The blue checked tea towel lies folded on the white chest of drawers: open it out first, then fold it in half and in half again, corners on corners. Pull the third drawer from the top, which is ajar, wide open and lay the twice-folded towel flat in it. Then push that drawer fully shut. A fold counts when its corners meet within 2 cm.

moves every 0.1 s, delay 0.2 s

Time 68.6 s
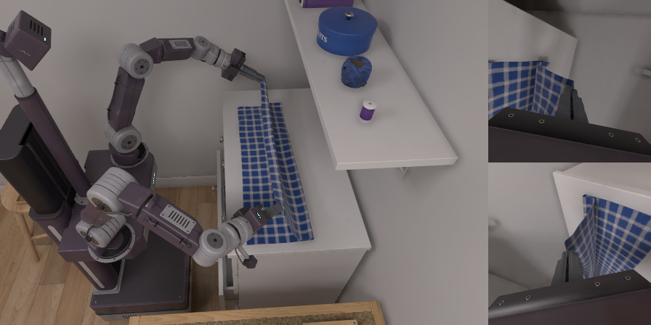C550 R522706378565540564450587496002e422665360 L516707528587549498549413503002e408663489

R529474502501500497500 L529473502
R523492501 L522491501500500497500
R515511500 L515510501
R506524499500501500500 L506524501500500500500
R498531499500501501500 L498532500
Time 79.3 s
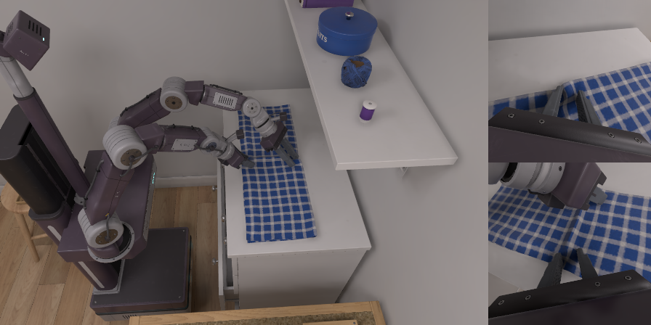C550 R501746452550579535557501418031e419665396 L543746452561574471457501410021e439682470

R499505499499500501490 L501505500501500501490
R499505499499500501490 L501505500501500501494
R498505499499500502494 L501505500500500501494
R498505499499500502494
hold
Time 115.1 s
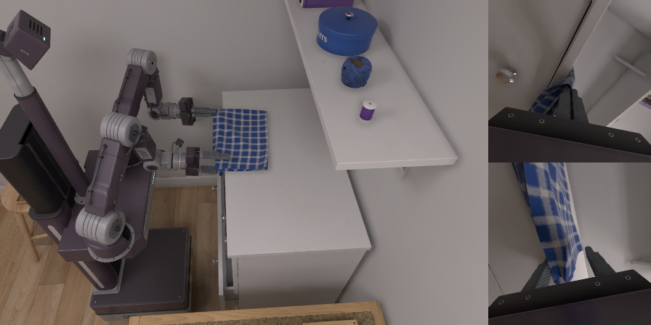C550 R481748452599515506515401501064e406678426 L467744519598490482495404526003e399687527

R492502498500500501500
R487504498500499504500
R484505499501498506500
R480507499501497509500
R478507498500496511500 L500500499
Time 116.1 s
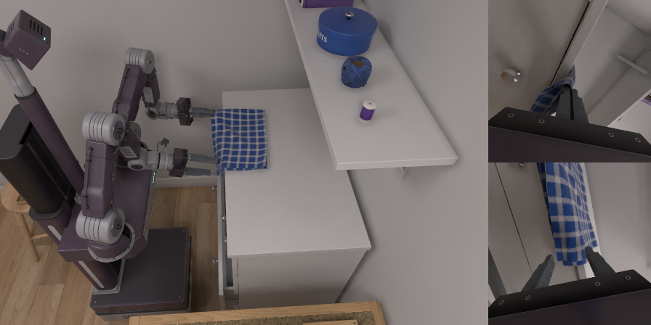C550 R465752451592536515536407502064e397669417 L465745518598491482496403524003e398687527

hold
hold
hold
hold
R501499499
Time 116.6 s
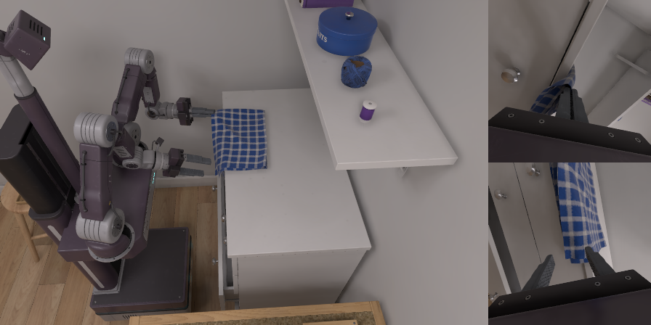C550 R461753451588543518544410503064e396666413 L465745518598491482496403524003e397687527

R502499499
hold
hold
hold
hold
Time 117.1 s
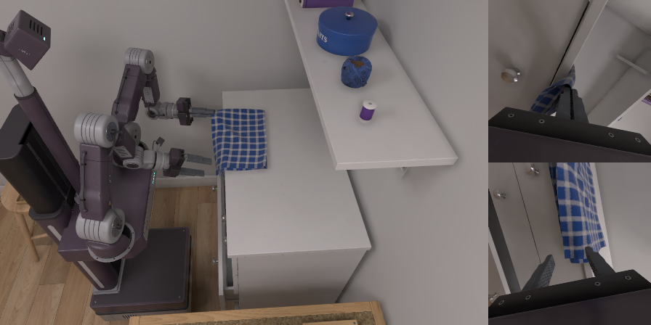C550 R461753451588543518544410503064e396666413 L465745518598491482496403524003e397687527

R502497494500501497466
R504493488500502493500
R507490481500503488500
R510487479500504485500
R513489484500504487500
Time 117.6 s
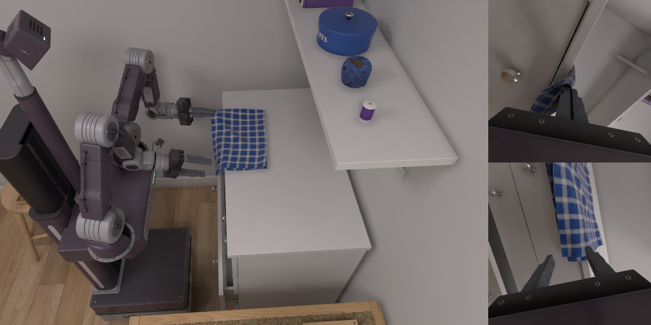C550 R462751448591537516537407502043e396667415 L465745518598491482496403524003e397687527

R517492490500505490500
R519495495499505492500
R520497499499504493500
R518498500500503495500
R515498499500502496500
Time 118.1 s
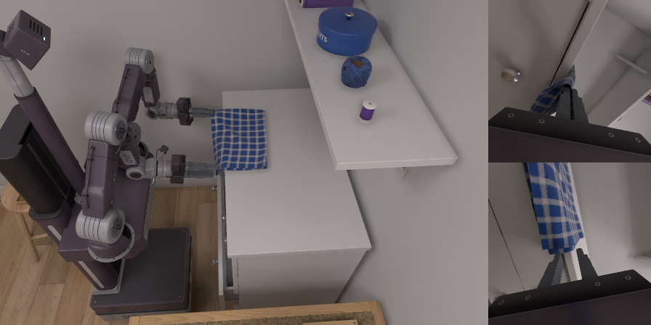C550 R470747442598520509520402501030e400672421 L465745518598491482496403524003e397687527

R511498499
R508499500
R505500500
R504500500
hold
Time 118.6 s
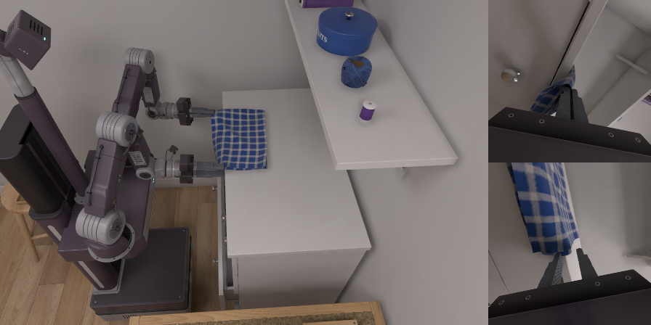C550 R477746442599514506514401501030e405675423 L465745518598491482496403524003e397687527

hold
hold
hold
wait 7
L500499499502500500513
L500499499503500500500
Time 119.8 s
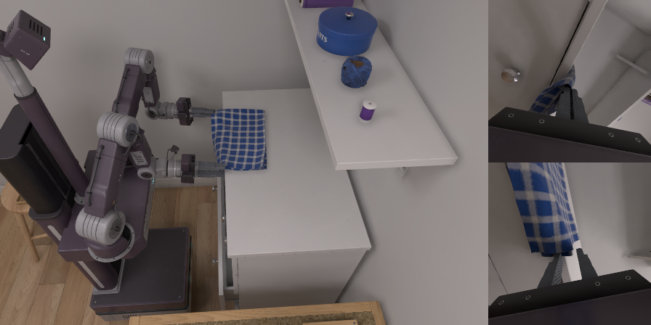C550 R478747443599514506514401501030e405675423 L465745518598491482496403524003e397687527

L500498498504500500500
L499497498504500500500
L494497497505500501500
L488498496506501502500
L484498495506503504500
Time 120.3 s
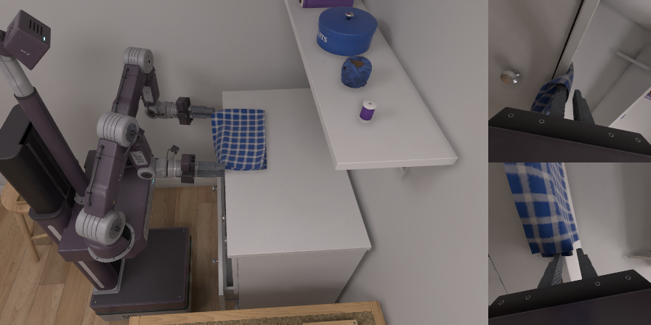C550 R478747443599514506514401501030e405675423 L464744518598493481496401517016e396685526

L485495494506504508500
L492487490505503516500
L500478486504502523500
L506473484503501528500
L508471484503500530500
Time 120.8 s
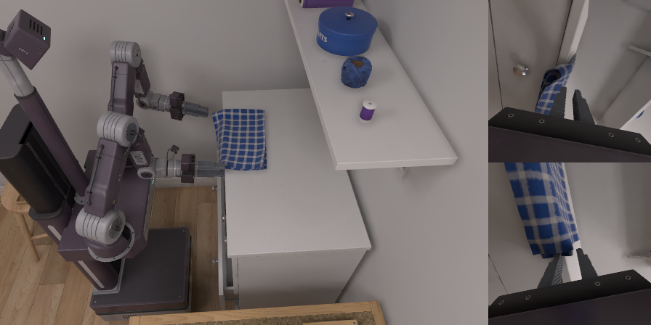C550 R478746443599514506514401501030e405675423 L458740515597512477514401508016e390674517

L510473484507502526500
L513477482512507520500
L517485480518514512500
L520493478522520505500
L522498475524523501500
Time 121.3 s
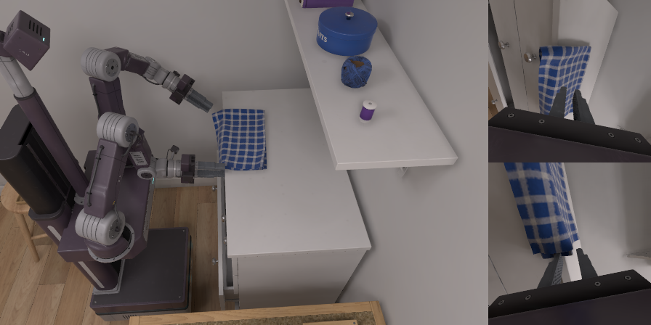C550 R478746442599514506514401501030e405675423 L464727505578559477557419485016e385655472

L522499475525524500500
L522499475525525500500
L522499476525525501500
L522499476525525501500
L522499476524525501500
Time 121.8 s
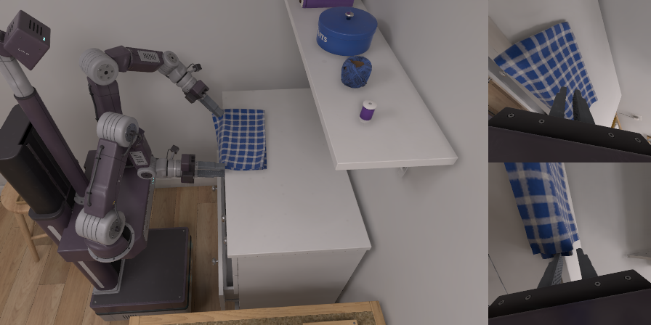C550 R478746443599514506514401501030e405675423 L475726493567570475542437435016e385655471

L522500476524524501500
L522499477525524500500
L522499477524524500500
L522500477523523501500
L522506474519518503500
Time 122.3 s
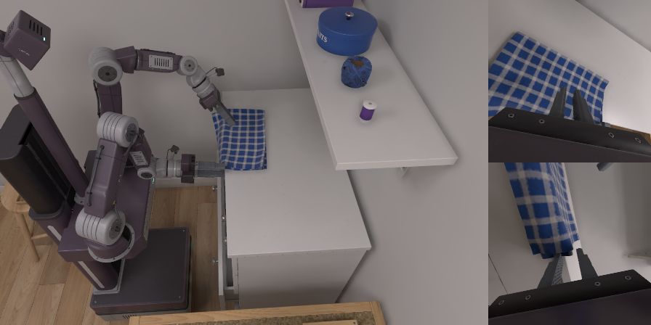C550 R478747443599514506514401501030e405675423 L487726482556581483505477403016e390656472

L522513469512510505500
L522519465506504506500
L521523462502500507500
L520524463501499508500
L519523466501498507500
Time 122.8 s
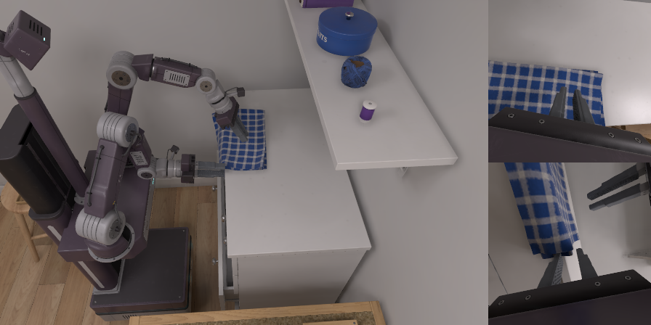C550 R478747443599514506514401501030e405675423 L498732466546589493483500401016e403658470

L514519476500499505500
L508515487
L503512495
L501511499
L501508500500499500500
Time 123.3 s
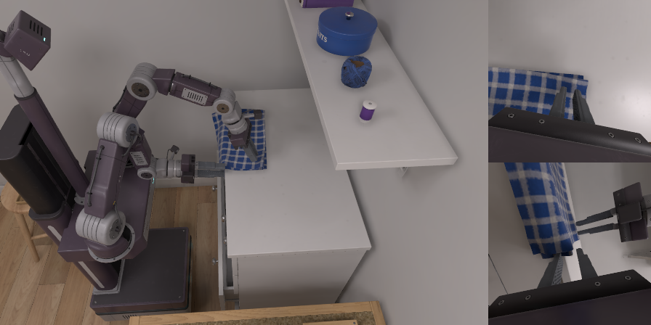C550 R478747442599514507514401501030e405675423 L506742453537593495485500401016e419665465

L501505500
L501503499500500500500
hold
hold
hold
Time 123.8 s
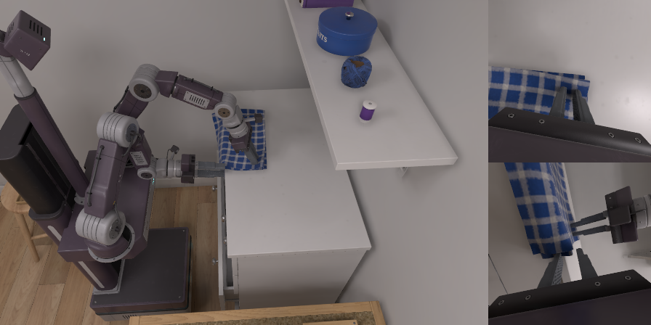C550 R478747442599514507514401501030e405675423 L506746453537593495485500401016e420666464

hold
hold
L499500500
hold
L499499500
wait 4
L500500499
R502499499 L501501499
L503501500
L505500500
L507500500
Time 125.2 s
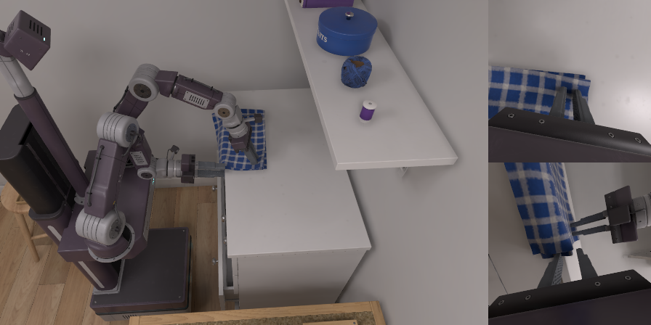C550 R478746442599514507514401501030e405675423 L506746453537593495485500401016e421666465

L508500500
L507500500
L505500500
L503499499
hold
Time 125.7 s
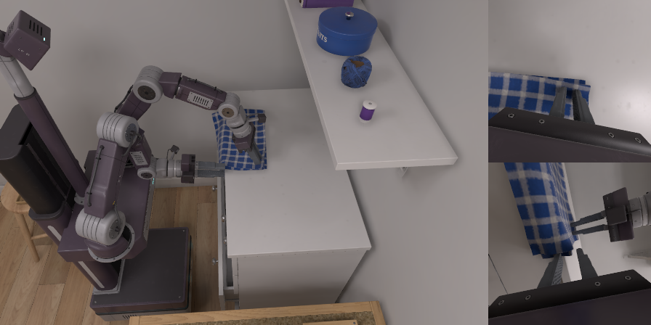C550 R478746442599514507514401501030e405675423 L510746454537593494485500401016e423667465

hold
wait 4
L500501500
L501502500
L503501499
L505501499
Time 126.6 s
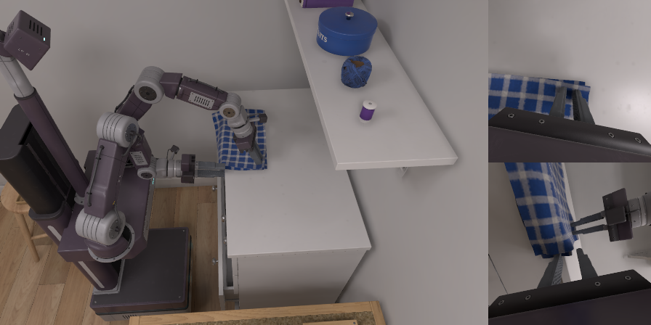C550 R478746442599514507514401501030e405675423 L510747454537593494485500401016e424668464

L505501499
L505501499
hold
hold
hold
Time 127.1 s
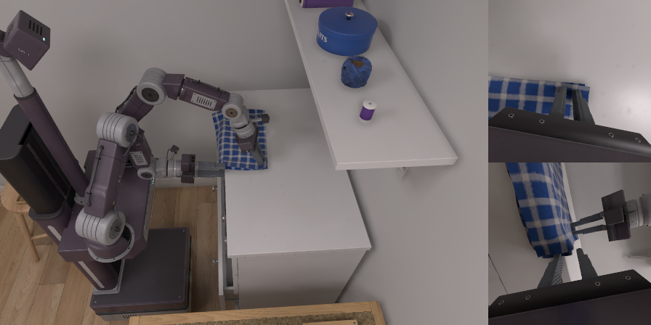C550 R478746442599514507514401501030e405675423 L512747453537593494485500401016e426669464

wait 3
R500500499 L501502500
R496500498 L501503500
R490501498500500502500 L501504500
R484502499501498505500 L500505499
R478503500501496509500
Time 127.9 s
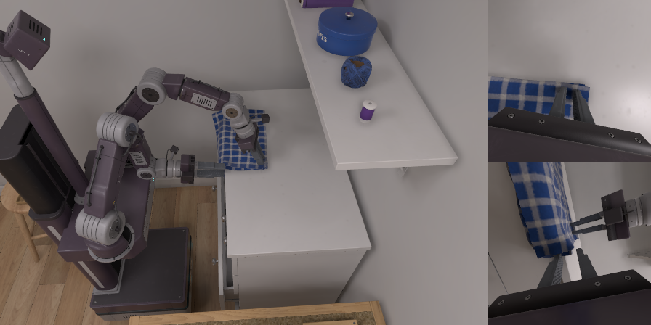C550 R477746442599514506514401501030e405675423 L512747453537593494485500401016e426669464

R474505501500496512500
R476505501500497512500 L501505500
R481504500500498510500 L502505500
R490502500500499506500 L504505500
L506505500
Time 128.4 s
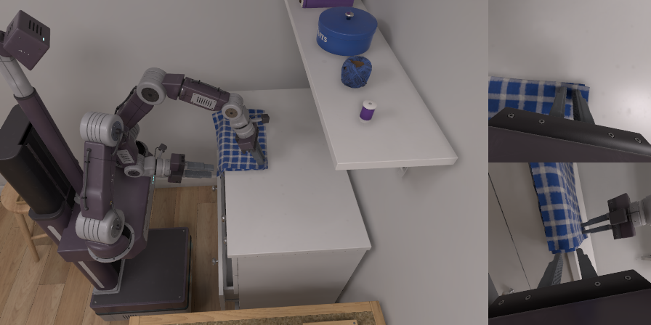C550 R466748442595529512529404501030e397668416 L512747453537593494485500401016e426669464

L507505500
R501500500 L506505501
hold
hold
L501505500
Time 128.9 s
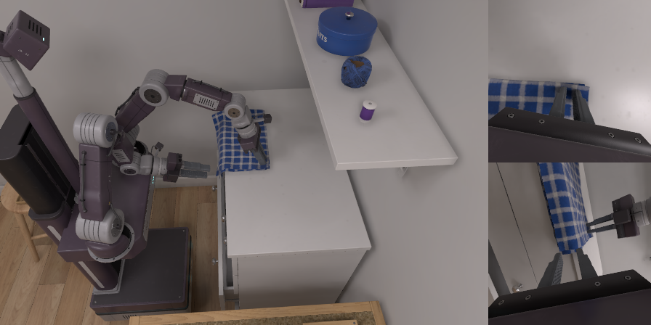C550 R463749443593534513534406502030e396666413 L514747453537593494485500401016e427670464

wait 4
R501500499499500500534 L503505500
L505505499
R502501499500501501500 L507505498
R503502499 L509505497
R503502498500501500500 L510505496
R503502498 L511505496
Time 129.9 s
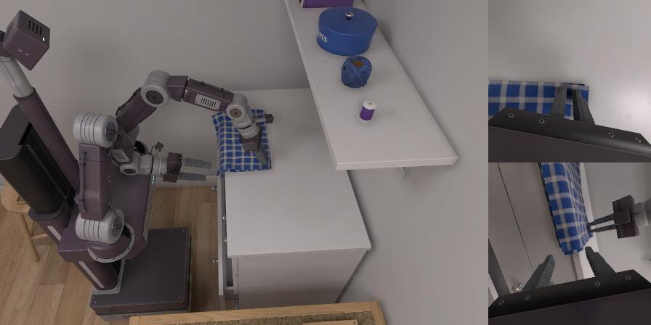C550 R463749442593534512534406502064e396666413 L516747453537593494485500401016e429671464

R503502498500501500500 L510505496
R503502499499502500500 L510505497
L508505497
R501501499 L507505498
L504505498
